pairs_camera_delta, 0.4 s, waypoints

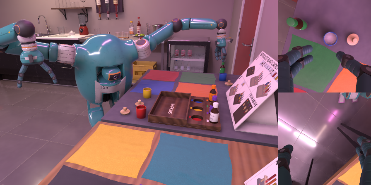R -463 -48 907, 3 92 38, 93 -16 33, 126, tips 0 -75 146, 12 74 147, -12 74 147. L 576 -237 1398, 15 91 38, 7 38 -92, 48, tips 0 33 146, 12 -32 146, -12 -32 147. Base. Camera 485, -2 -92 -38

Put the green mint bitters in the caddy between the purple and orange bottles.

R: position x=+0 y=+0 z=+0 rotation rx=+0.0 ry=+0.0 rz=+0.1 | L: position x=+59 y=-17 z=+91 rotation rx=+0.0 ry=-7.8 rz=-5.4 grip=+1 thumb thumb_x=+0 thumb_y=+0 thumb_z=+0 index index_x=+0 index_y=-1 index_z=+0 middle middle_x=+0 middle_y=+0 middle_z=+0
